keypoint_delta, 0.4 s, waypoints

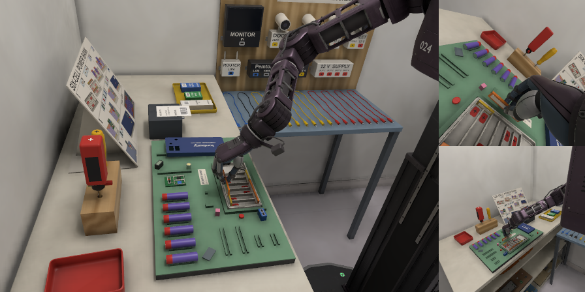R 52 525 648, -4 100 -1, -98 -5 -19, 0, tips 12 33 104, 20 45 105, 5 45 105, -9 35 48, -18 35 43. Base. Camera 603, 4 55 83, 100 -7 0

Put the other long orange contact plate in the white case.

R501517539499500500499500500t500509497i499495498m500495498r500501499l500501500 B500500500
